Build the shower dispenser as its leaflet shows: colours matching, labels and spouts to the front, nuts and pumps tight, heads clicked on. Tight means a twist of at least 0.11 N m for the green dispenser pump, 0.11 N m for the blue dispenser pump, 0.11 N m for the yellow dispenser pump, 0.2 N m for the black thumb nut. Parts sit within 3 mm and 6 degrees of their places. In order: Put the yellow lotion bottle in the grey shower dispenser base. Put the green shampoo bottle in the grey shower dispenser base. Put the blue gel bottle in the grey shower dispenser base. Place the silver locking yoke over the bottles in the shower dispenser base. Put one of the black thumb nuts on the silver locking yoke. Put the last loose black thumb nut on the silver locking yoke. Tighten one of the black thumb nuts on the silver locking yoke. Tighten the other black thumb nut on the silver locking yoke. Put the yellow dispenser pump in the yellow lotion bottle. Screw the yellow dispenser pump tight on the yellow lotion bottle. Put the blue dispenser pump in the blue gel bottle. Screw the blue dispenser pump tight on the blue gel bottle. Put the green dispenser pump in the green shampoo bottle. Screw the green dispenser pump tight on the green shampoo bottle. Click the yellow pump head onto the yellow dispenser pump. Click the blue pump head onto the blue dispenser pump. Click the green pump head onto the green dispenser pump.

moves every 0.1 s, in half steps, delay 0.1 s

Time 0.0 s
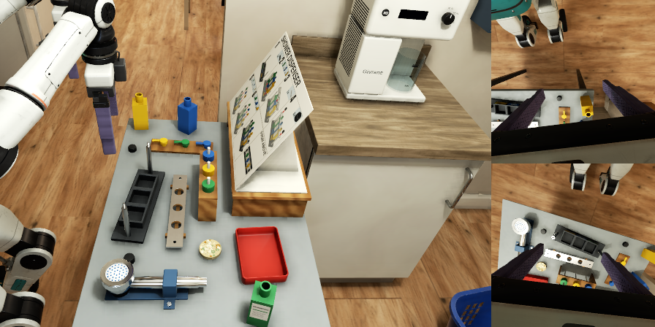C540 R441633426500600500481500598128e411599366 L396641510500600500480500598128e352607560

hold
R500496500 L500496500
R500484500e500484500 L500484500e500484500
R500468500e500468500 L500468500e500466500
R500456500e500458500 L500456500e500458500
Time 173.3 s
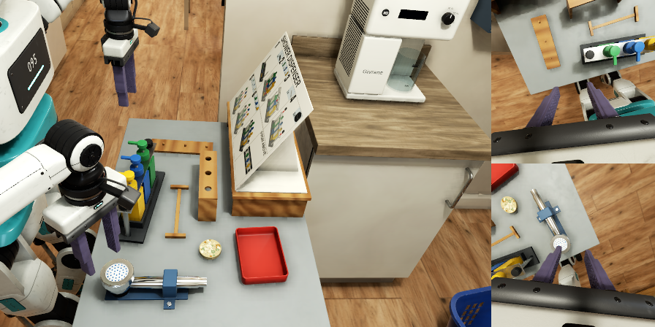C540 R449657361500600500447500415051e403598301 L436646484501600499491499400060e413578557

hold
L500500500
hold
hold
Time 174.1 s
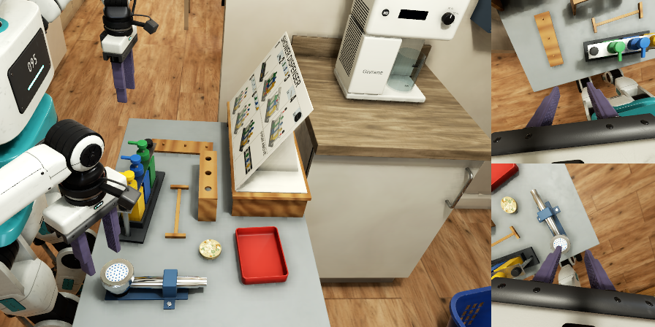C540 R450657360500600500447500415051e403598301 L436646485500600500491500400060e413578557

hold
hold
hold
hold
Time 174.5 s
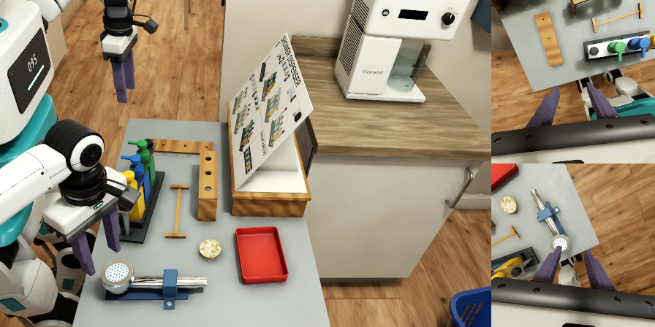C540 R450657360500600500447500415051e403598301 L436646485500600500491500400060e413578557

done
